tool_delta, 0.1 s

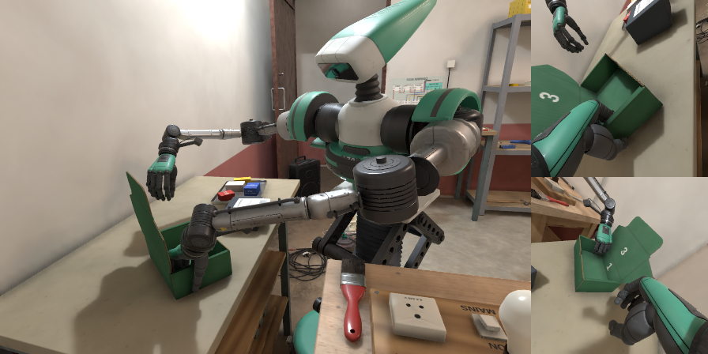R -334 328 874, -1 98 -17, -4 -17 -98, 29, tips 14 25 124, 21 69 125, 4 69 125, -13 70 121, -28 72 109. L -194 438 566, -12 99 -7, 50 0 -87, 5, tips 14 -36 124, 20 -56 125, 4 -56 125, -13 -54 122, -27 -54 109. Base. Camera 456, -2 31 95, 100 6 0

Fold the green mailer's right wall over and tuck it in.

R500500500500500500501t500500500l500499500 L500510501500500498495t501487496i500506498m500502498r501503499l495499500 B500500493
